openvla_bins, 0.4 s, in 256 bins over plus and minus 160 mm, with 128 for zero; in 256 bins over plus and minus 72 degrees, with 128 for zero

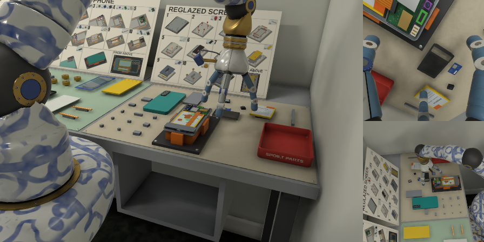R 120 -43 770, -9 95 30, 33 -26 91, 142, tips 0 -83 146, 71 41 147, -71 41 146. Base. Camera 324, 3 -91 -42

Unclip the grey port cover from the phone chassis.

127 124 125 128 131 128 235 128 133 129 122 125 129 134 125 129 128 128 128
